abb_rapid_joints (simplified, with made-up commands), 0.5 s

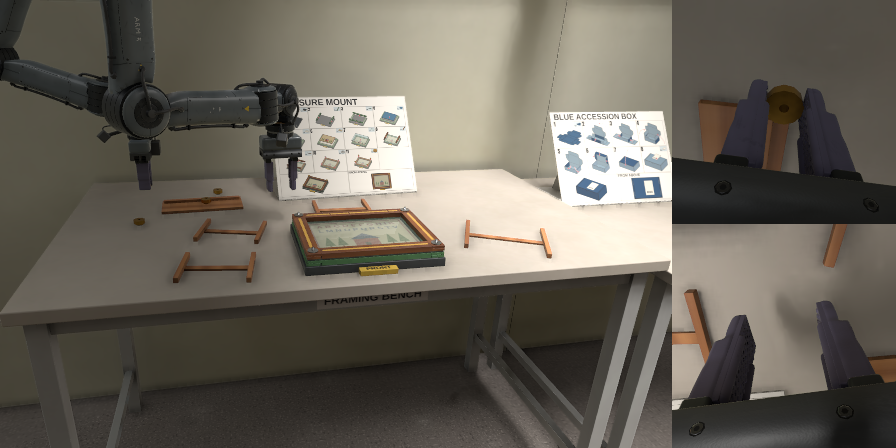R joints -8 0 -3 101 -19 -93 -45, 379 -199 97, 0 -1 -100, -92 39 0, 47. L joints -27 23 -41 115 10 -80 6, 166 117 63, 0 0 -100, 50 87 0, 26. Torso joints 638. Base. Camera -355 -1198 485, 63 68 -37, 74 -67 3
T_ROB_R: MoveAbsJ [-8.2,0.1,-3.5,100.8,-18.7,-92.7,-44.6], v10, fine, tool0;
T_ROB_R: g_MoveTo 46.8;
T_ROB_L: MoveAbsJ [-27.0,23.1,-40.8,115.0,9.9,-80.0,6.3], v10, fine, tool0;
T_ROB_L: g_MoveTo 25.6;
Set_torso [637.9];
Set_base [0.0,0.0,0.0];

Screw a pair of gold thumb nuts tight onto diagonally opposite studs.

T_ROB_R: MoveAbsJ [-9.2,3.8,-25.9,102.4,-11.7,-92.8,-25.4], v300, fine, tool0;
T_ROB_L: MoveAbsJ [-26.9,24.7,-41.6,119.3,10.4,-83.5,7.0], v50, fine, tool0;
T_ROB_L: g_MoveTo 0.4;
